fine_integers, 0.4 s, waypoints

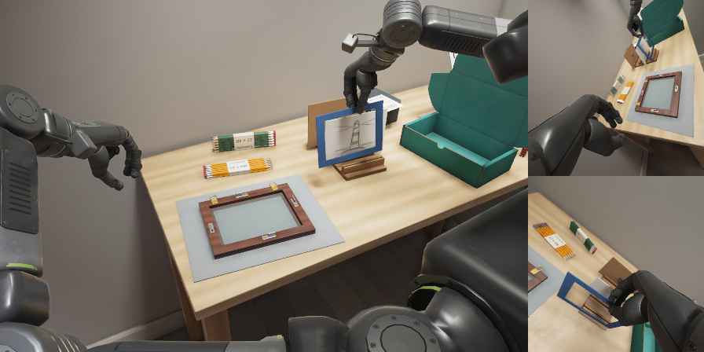R 564 -190 190, -13 1 -99, 99 -11 -13, 0, tips 15 41 124, 24 53 125, 6 53 125, -10 42 56, -22 41 51. L 551 343 209, 10 -15 -98, -54 82 -18, 17, tips 15 -31 124, 23 -63 125, 6 -62 125, -10 -40 66, -22 -39 60. Base. Camera -43 396 608, 70 -39 -60, -50 -87 -2
56357,-19002,18988,-22671,-20293,1394,0,1502,4085,12360,2394,5333,12499,602,5286,12495,-997,4174,5642,-2170,4140,5102,55130,34313,20913,-8805,29518,-2631,1683,1511,-3070,12399,2329,-6265,12499,597,-6240,12490,-977,-4020,6585,-2151,-3895,5993,0,0,0

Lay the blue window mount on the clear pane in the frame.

56386,-9084,18802,-21500,-20550,2258,37,1608,5381,11862,2248,4734,12272,551,4599,12158,-1003,4283,5583,-2120,4101,5177,55141,34356,20878,-8806,29521,-2642,1662,1520,-3051,12402,2327,-6272,12498,596,-6168,12497,-979,-4022,6565,-2087,-3851,5987,1,0,-3
